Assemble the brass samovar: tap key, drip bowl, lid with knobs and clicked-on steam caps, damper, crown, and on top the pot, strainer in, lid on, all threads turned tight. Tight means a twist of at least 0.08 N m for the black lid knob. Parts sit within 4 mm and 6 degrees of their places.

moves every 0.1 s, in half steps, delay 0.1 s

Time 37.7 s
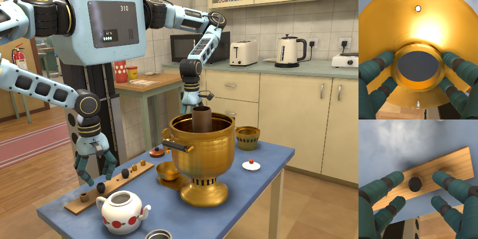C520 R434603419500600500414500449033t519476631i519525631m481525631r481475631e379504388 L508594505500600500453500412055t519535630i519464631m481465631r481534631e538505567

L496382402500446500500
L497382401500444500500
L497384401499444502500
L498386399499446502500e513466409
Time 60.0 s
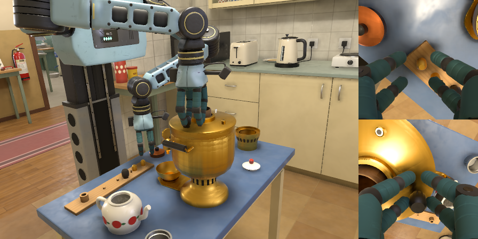C520 R504557403500600500469500405005t519489631i519511631m481517631r481482630e430490391 L464604465500600500518500402028t519522631i519478631m481478631r481522631e523518502

R493498493500562500500
R488498490500596500500
R486498489500616500500
R482498491500626500500
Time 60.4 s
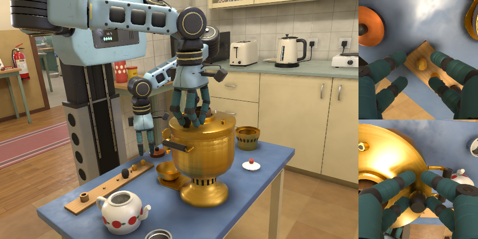C520 R503557402500600500435500424005t519489631i519511631m481517631r481482631e429490391 L464604465500600500518500402028t519522631i519478631m481478631r481522631e523518502

R478498493500630500500
R476498497500632500500
R476498501500632500500e481490493
R478498505500632500500
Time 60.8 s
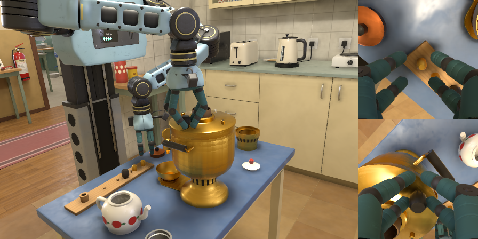C520 R500557400501600500400501490005t519489631i519511631m481517631r481482631e425490389 L464604465500600500518500402028t519522631i519478631m481478631r481522631e523518502

R477498509500632500500
R480498513502632501500
R482498517502632501500
R485498519502632501500
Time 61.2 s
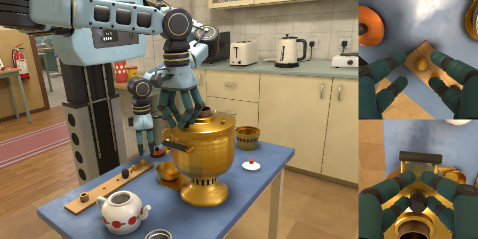C520 R496557401501600500423501564005t519489631i519511631m481517631r481482631e422489388 L463604465500600500518500402028t519522631i519478631m481478631r481522631e523518502

R488498523502632501500
R492498523502634501500
R496498526502634501500e510492504
R501498524500632500500e511492505
